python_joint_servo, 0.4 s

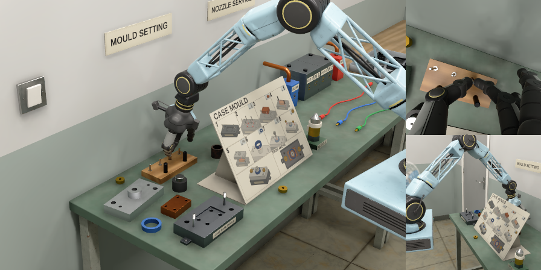R joints -34 46 -16 92 16 27 75, 816 299 64, 30 5 -95, 42 -90 8, 1, tips 0 -14 176, 30 101 174, 0 11 178, -30 101 174. Torso joints 527. Base. Camera -574 1440 1023, 66 -61 -45, -67 -74 2
arm.servo_j([-0.592, 0.798, -0.281, 1.604, 0.281, 0.471, 1.311])
arm.gripper.move(0.001)
arm.move_thumb(0.000, -0.014, 0.176)
arm.move_index(0.030, 0.101, 0.174)
arm.move_middle(0.000, 0.011, 0.178)
arm.move_ring(-0.030, 0.101, 0.174)
torso.move(0.527)
base.move(0.000, 0.000, 0.000)

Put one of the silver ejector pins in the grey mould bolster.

arm.servo_j([-0.596, 0.701, -0.213, 1.652, 0.238, 0.512, 1.185])
arm.gripper.move(0.000)
arm.move_thumb(0.000, -0.008, 0.174)
arm.move_index(0.030, 0.095, 0.176)
arm.move_middle(0.000, 0.001, 0.174)
arm.move_ring(-0.030, 0.095, 0.176)
